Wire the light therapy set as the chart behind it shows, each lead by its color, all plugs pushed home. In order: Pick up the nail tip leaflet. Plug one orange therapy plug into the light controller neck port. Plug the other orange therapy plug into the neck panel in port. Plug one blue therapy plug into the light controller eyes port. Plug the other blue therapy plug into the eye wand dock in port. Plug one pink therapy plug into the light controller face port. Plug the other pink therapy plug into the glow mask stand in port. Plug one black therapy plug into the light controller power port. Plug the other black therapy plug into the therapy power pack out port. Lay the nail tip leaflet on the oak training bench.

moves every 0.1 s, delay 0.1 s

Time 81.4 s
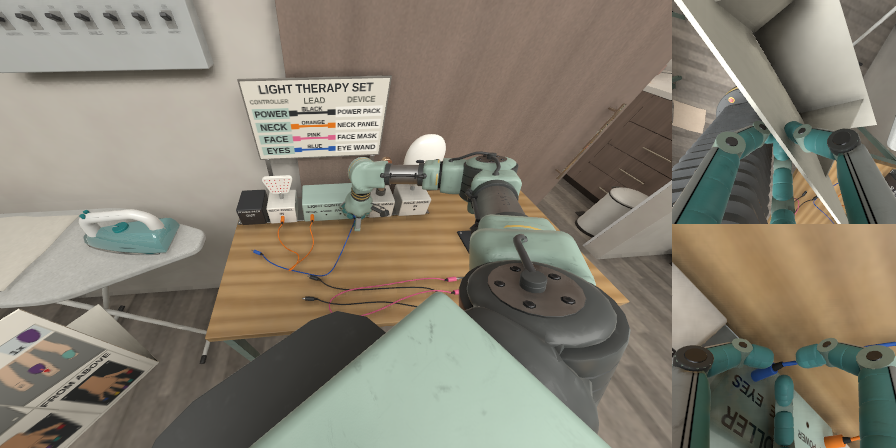C548 R522648385499598518412507453024t500481633i518510633m483510633e584572343 L371578233497600502419496558000t500509645i505496645m495495645e373544165 E465548

hold
hold
R501499499
R501498499
R501495498
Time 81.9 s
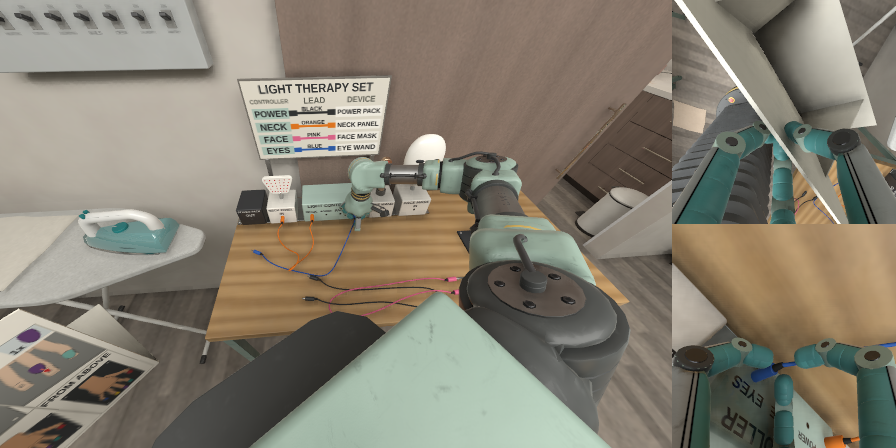C548 R522648384499598518412507453022t500480633i517509633m483509633e584572343 L371578233497600502419496558000t500509645i505496645m495495645e373544165 E465548

R501491497
R502484493
R502477487500499500500
R501473478500496500500
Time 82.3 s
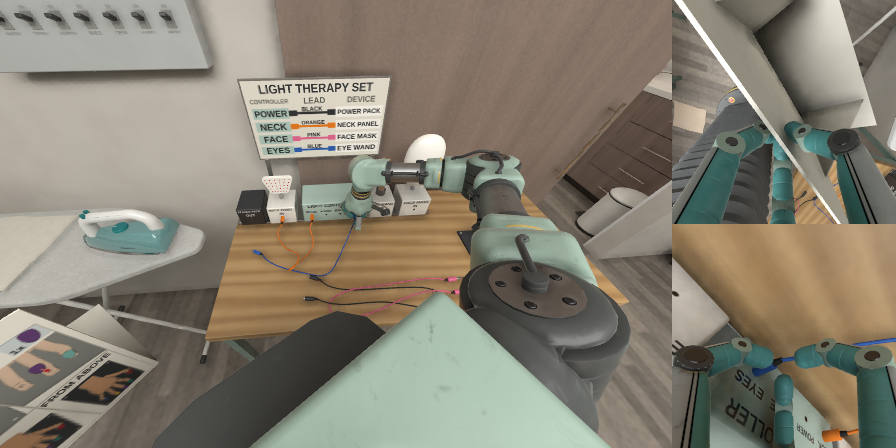C548 R522645383499598518412507453022t500480633i517509633m483509633e585571343 L371578233497600502419496558000t500509645i505496645m495495645e373544165 E465548

R497474471499493500500
R485481468498489500500
R471488468498485499500
R455496472498482499500
